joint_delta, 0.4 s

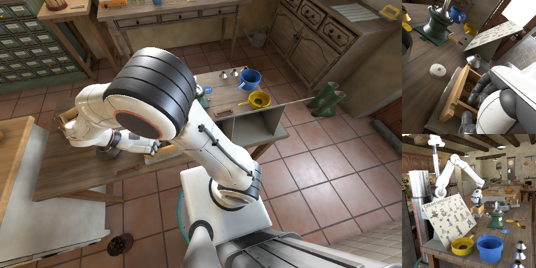R joints -58 26 108 -48 97 129, 347 297 66, 0 -3 -100, -2 -100 3, 7, tips 25 46 155, 25 86 156, 9 63 98, -14 58 86, -31 56 78. Torso joints 451. Base. Camera 3 141 739, 46 -13 -88, -27 -96 0

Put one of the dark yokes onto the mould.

R469396541457489467528t496479511i496522511m500499507r500497506l501499506 B500500500
